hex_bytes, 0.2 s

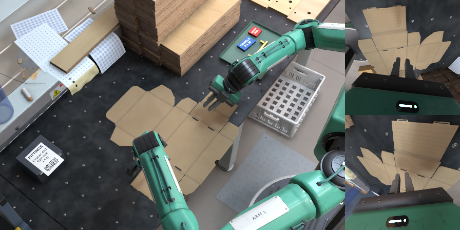R 107 1383 933, -57 82 -10, 77 49 -41, 13. L -77 1318 706, 6 92 39, -62 -27 73, 14. Base. Camera 2308, -2 84 54, 100 2 0

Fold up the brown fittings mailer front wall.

800800800800800800E0888B74F9DC7C67F1750DF2800800800
